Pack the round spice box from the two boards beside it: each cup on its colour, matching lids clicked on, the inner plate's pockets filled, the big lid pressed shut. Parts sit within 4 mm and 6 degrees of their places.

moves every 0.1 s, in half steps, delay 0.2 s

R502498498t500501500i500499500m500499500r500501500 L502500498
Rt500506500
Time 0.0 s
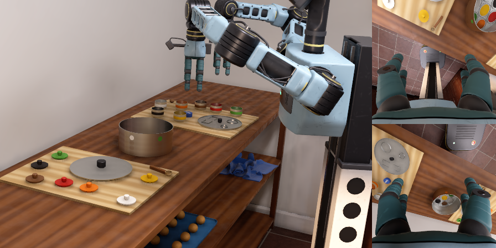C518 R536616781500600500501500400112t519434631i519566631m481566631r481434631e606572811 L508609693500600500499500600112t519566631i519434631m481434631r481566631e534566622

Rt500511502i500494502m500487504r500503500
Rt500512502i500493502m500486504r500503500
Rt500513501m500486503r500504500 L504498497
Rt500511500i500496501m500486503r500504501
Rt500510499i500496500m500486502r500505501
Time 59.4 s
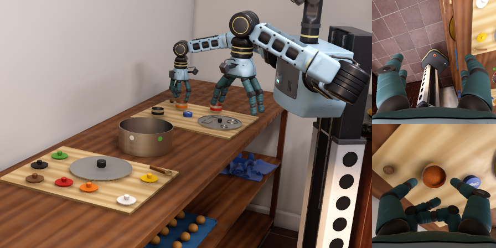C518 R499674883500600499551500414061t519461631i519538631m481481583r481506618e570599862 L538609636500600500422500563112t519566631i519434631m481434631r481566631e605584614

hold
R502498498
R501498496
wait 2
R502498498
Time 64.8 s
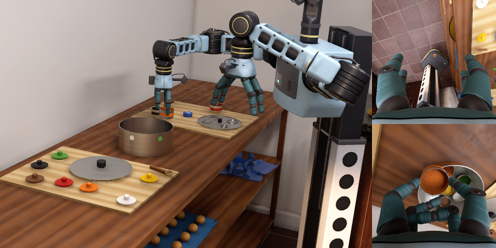C518 R483656771501600501511501401048t519469631i519533632m481481583r481506618e529601831 L538609635500600500422500563112t519566631i519434631m481434631r481566631e605584614

hold
hold
hold
hold
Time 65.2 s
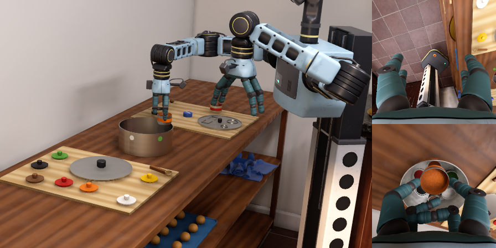C518 R482658760500600500507500400048t519469631i519533632m481481583r481506618e525602824 L538609635500600500422500563112t519566631i519434631m481434631r481566631e605584614

hold
hold
R503500504
R503500506
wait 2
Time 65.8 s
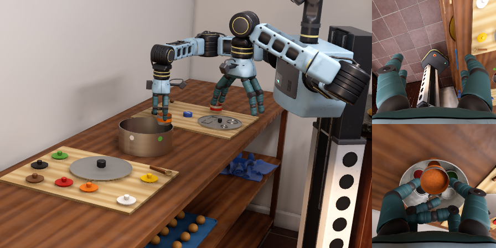C518 R482658760500600500507500400048t519469631i519533632m481481583r481506618e525602824 L538609635500600500422500563112t519566631i519434631m481434631r481566631e605584614

hold
R500522500
R498548500
R498582500
R498600502e498536486
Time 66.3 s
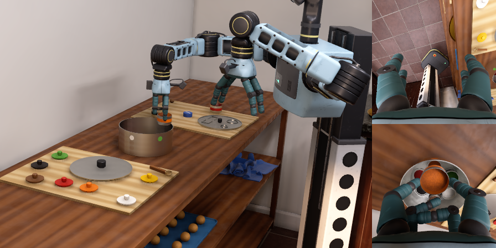C518 R482658761500600500507500400048t519469631i519533632m481481583r481506618e525603824 L538609635500600500422500563112t519566631i519434631m481434631r481566631e605584614

R502596502e501532490
R502578502
R502552502
R502534502
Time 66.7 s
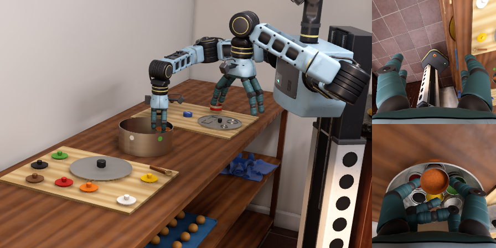C518 R481674761501600500507500400048t519469631i519533632m481481583r481506618e525608822 L538609635500600500422500563112t519566631i519434631m481434631r481566631e605584614

R502518502 L502498502
hold
hold
Rt500499500i500496498r500507496
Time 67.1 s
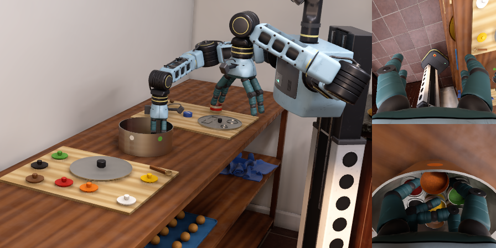C518 R481681761500600500507500400048t519469631i519533632m481481583r481506618e526611822 L538609635500600500422500563112t519566631i519434631m481434631r481566631e606584614

Rr500508495
Ri500495498
Rt500490500i500505500r500508495
Rt500485499i500509501
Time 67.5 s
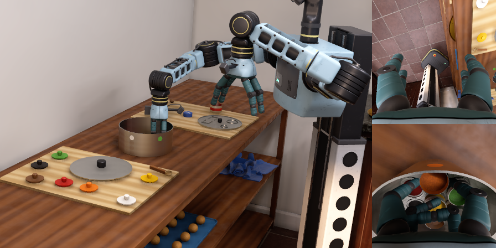C518 R481682761500600500507500400050t519467631i519533631m481481583r481507617e526611822 L538609635500600500422500563112t519566631i519434631m481434631r481566631e605584614

Rt500485498i500510500r500505497
Rt500498500i500505501r500503498
Rt500506500i500499500
Rt500508501r500505497
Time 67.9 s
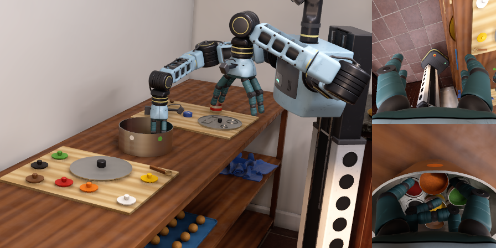C518 R481682761500600500507500400070t519454630i519540631m481481583r481507617e526611822 L538609635500600500422500563112t519566631i519434631m481434631r481566631e605584614

Ri500497500r500507496
hold
Rt500501500r500504498
Rt500501500
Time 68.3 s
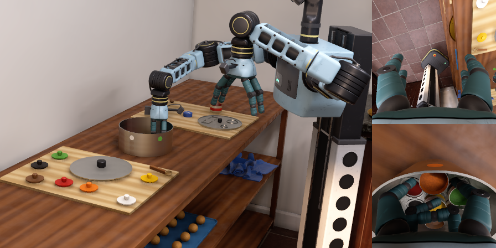C518 R481682761500600500507500400062t519460631i519539631m481481583r481507617e526611822 L538609635500600500422500563112t519566631i519434631m481434631r481566631e605584614

Rr500503498
Rr500506497
Rr500507496
hold
R502496502r500508496
R502476502r500505497
R502450502r500504498
R503418504r500503498
R505400507
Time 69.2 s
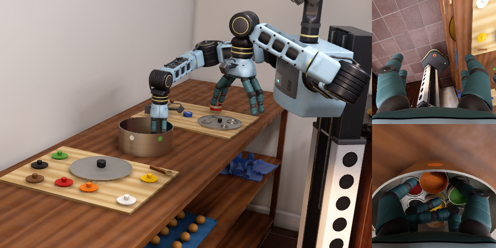C518 R481680761500600500507500400061t519461631i519538631m481481583r481507618e526611822 L538609635500600500422500563112t519566631i519434631m481434631r481566631e605584614

R512404525500498500500
R523426547502496498500
R538456581502492498500e539474573
R552478610502488498500
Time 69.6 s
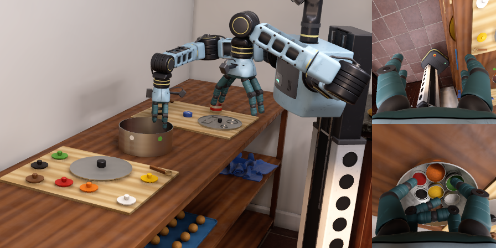C518 R482664763499600500507500400061t519461631i519538631m481481583r481506618e526606825 L538609635500600500422500563112t519566631i519434631m481434631r481566631e605584614

R564496632500484498500
R569506643500484498500
R572516649500484498500
R572518649502484498500
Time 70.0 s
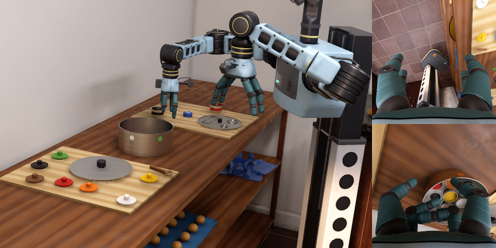C518 R491660781499600500515500401061t519461631i519538631m481481583r481506618e535602840 L538609635500600500422500563112t519566631i519434631m481434631r481566631e605584614

R572520649502484498500
R572520649502484498500
R574520649502484498500
R574518649502482498500
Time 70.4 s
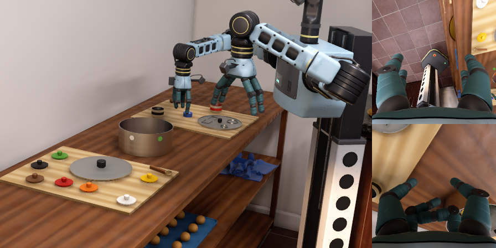C518 R502663806499600499524500403061t519461631i519538631m481481583r481506618e556601857 L538609635500600500422500563112t519566631i519434631m481434631r481566631e605584614

R574518649502482498500
R572518647502484500500
R572520647502484500500e611484502
R572518647502484500500
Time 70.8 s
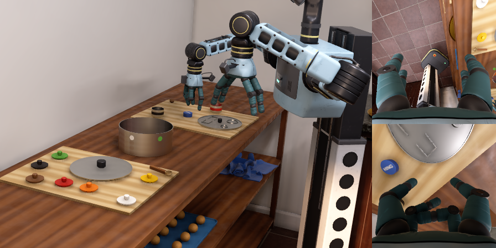C518 R514667831500600499534499406061t519461631i519538631m481481583r481506618e579597864 L538609635500600500422500563112t519566631i519434631m481434631r481566631e605584614

R572518647502484500500
R572518645502484500500
R567518638502486500500
R563516626502486500500
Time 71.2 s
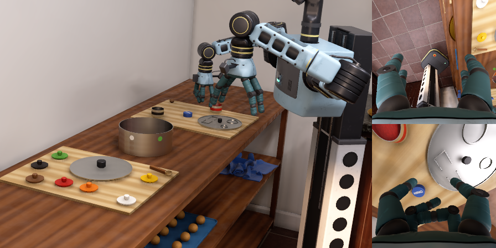C518 R526670857500600499543500410061t519461631i519538631m481481583r481506618e598594864 L538609635500600500422500563112t519566631i519434631m481434631r481566631e605584614

R551512602502488500500e529500492
R539508575e518504495
R522504543502496500500
hold
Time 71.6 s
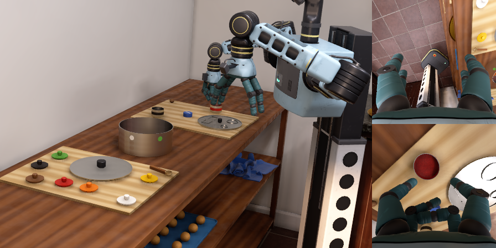C518 R536673877500600499550500413061t519461631i519538631m481481583r481506618e606592862 L538609635500600500422500563112t519566631i519434631m481434631r481566631e605584614

hold
hold
hold
hold
hold
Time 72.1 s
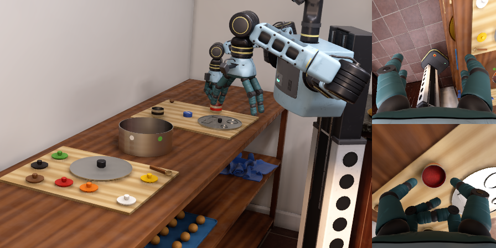C518 R538673881500600500551500414061t519461631i519538631m481481583r481506618e607593861 L538609635500600500422500563112t519566631i519434631m481434631r481566631e605584614

R502498498
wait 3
R502514500
R500528500
R500536500
R502534500
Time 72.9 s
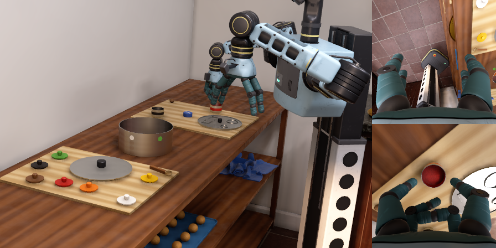C518 R538674881500600500551500414061t519461631i519538631m481481583r481506618e607593862 L538609635500600500422500563112t519566631i519434631m481434631r481566631e605584614

R502522500
hold
hold
hold
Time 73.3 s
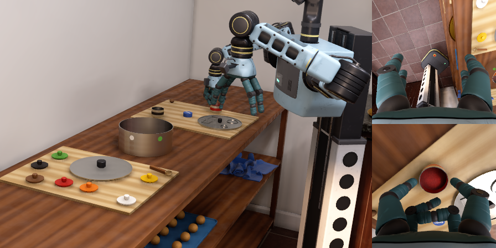C518 R538680881500600500551500414061t519461631i519538631m481481583r481506618e605593862 L538609636500600500422500563112t519566631i519434631m481434631r481566631e605584614

Rt500508500i500493500
hold
hold
hold
Rt500503500i500495499
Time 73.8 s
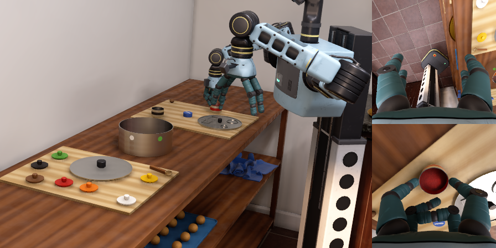C518 R538680881500600500551500414051t519467631i519534632m481481583r481506618e605593862 L538609635500600500422500563112t519566631i519434631m481434631r481566631e605584614

Rt500504500i500493498
Rt500505500i500492498
Rt500506500i500491498
Rt500507500i500490499
Rt500507499i500489499
hold
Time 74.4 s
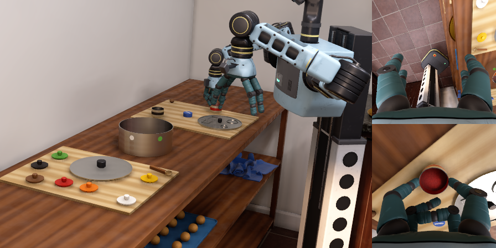C518 R538680881500600500551500414048t519468632i519532631m481481583r481506618e605593862 L538609635500600500422500563112t519566631i519434631m481434631r481566631e605584614

hold
R496482488500498500500
R486464472500496500500
R469452438500490500500
R450452408500486500500e480502505
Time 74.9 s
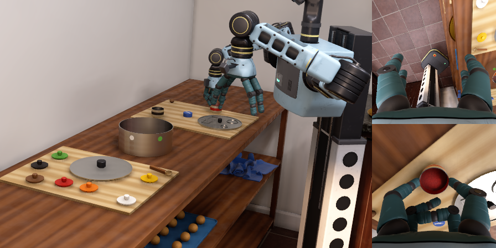C518 R538679881500600500551500414048t519469632i519533631m481481583r481506618e605593862 L538609636500600500422500563112t519566631i519434631m481434631r481566631e605584614

R437460384498482500500
R428466369498480500500
R425470363498480500500
R425472359500480500500
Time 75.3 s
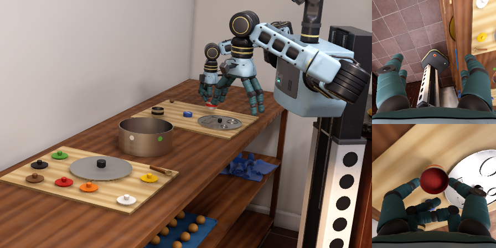C518 R530672867500600501557501418048t519469632i519533631m481481583r481506618e603593863 L538609635500600500422500563112t519566631i519434631m481434631r481566631e605584614

R425472357498478500500
R425472357498478500500
R423472360498478500500
R423472360498480500500
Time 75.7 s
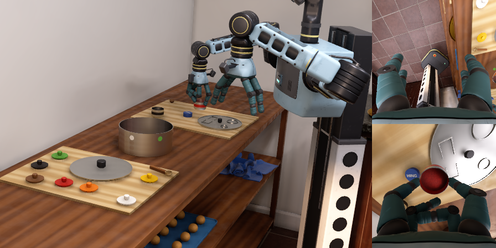C518 R517667844500600501566500425048t519469632i519533631m481481583r481506618e588595864 L538609635500600500422500563112t519566631i519434631m481434631r481566631e605584614

R423472360498480500500
R425472359498480500500
R425472359500478502500e368512438
R425472359500478502500
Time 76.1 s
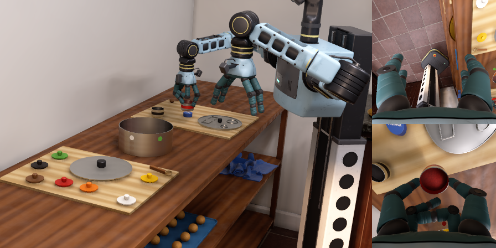C518 R503662820501600500575500434048t519469632i519533631m481481583r481506618e567599861 L538609635500600500422500563112t519566631i519434631m481434631r481566631e605584614

R423472362500478502500
R425476361498480502500
R428488367498480502500
R436498378498482502500
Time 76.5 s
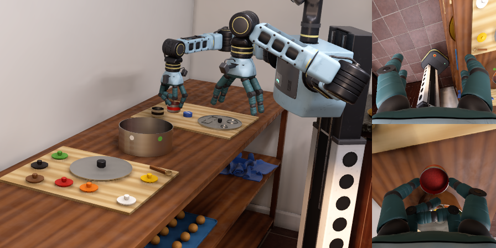C518 R490658796501600501583500444048t519469632i519533631m481481583r481506618e544601849 L538609635500600500422500563112t519566631i519434631m481434631r481566631e605584614

R447504403498484502500
R461506429
R478504461498494502500
hold
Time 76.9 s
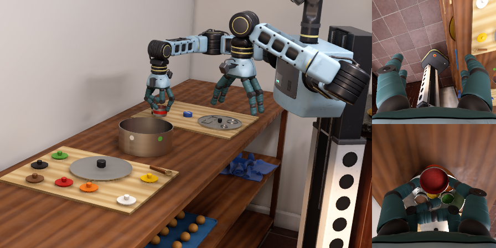C518 R478657774501600500589499453048t519469632i519533631m481481583r481506618e529602831 L538609635500600500422500563112t519566631i519434631m481434631r481566631e605584614

hold
hold
R502500502500500502500
hold
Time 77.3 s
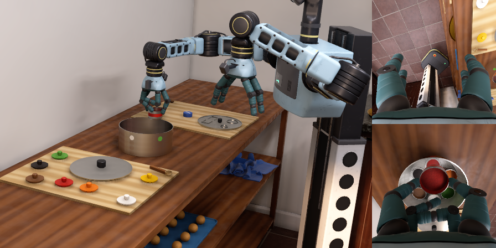C518 R475657769501600500590499456048t519469632i519533631m481481583r481506618e526602826 L538609635500600500422500563112t519566631i519434631m481434631r481566631e605584614

hold
R501522504
R499550506
R499584506e501526496
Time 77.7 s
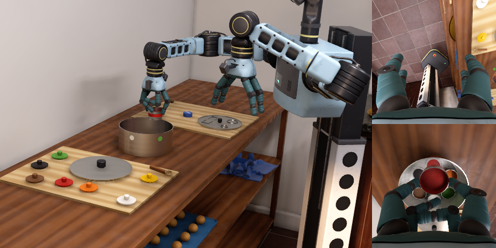C518 R475657769500600500590500456048t519469632i519533631m481481583r481506618e526602826 L538609635500600500422500563112t519566631i519434631m481434631r481566631e605584614

R501602504e499530490
R502598502e501534490
R502580502e501530490
R502554502
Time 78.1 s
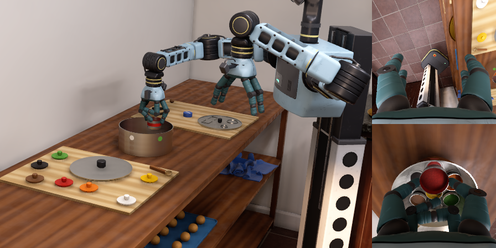C518 R475669770500600500590500456048t519469632i519533631m481481583r481506618e527606826 L538609635500600500422500563112t519566631i519434631m481434631r481566631e605584614

R502534502
R502518502
hold
Rt500500499i500498500r500505497
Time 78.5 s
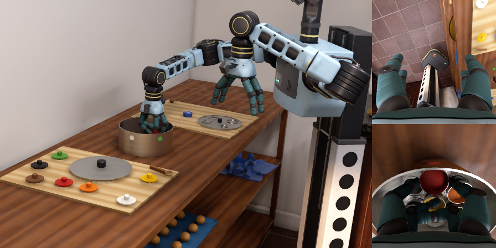C518 R475681770500600500590500456048t519469632i519533631m481481583r481506618e527610824 L538609635500600500422500563112t519566631i519434631m481434631r481566631e606584614

Ri500497499r500508495
Ri500495499r500508496
Rt500502500i500494499
R502500502t500491500i500504500
Rt500487499i500509500r500508496
Rt500485499i500513500r500508495
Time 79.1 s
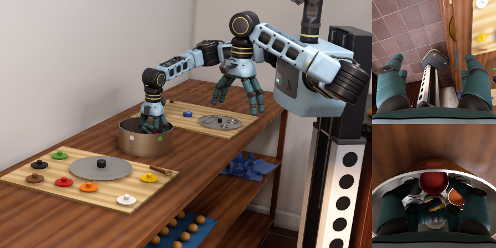C518 R475682770500600500590500456049t519467631i519533631m481481583r481507617e527611824 L538609635500600500422500563112t519566631i519434631m481434631r481566631e605584614

Rt500498500i500506500
Rt500505500i500499500r500508494
Rt500507500i500495500
Rt500505500i500494500r500508495
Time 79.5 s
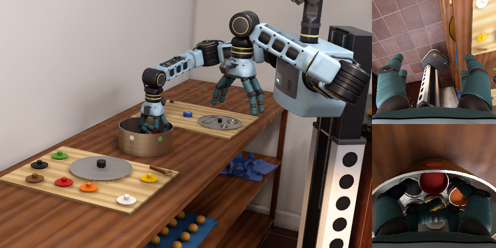C518 R475682770500600500590500456072t519454630i519542631m481481583r481508617e527611824 L538609635500600500422500563112t519566631i519434631m481434631r481566631e605584614

Ri500498500r500504498
Rt500501501r500503499
Ri500501500
Rr500505497
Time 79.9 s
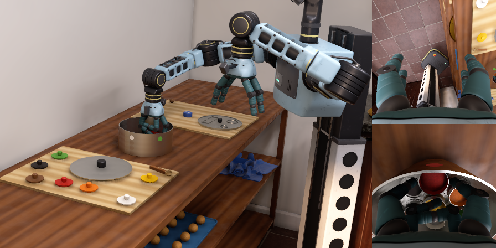C518 R475682770500600500590500456059t519461631i519537631m481481583r481508617e527611824 L538609635500600500422500563112t519566631i519434631m481434631r481566631e605584614

Ri500501500r500507496
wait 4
R502500502
hold
hold
R503476504
R503448504r500507497
R500414502r500506497
R503396504500504500500r500504498
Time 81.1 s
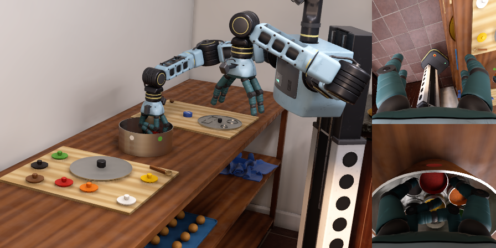C518 R475680770500600500590500456060t519461631i519538631m481481583r481508617e527611825 L538609635500600500422500563112t519566631i519434631m481434631r481566631e605584614

R502404514500514500500r500503498
R504426528500528500500
R505456548500552500500
R506478566500572498500e522486539
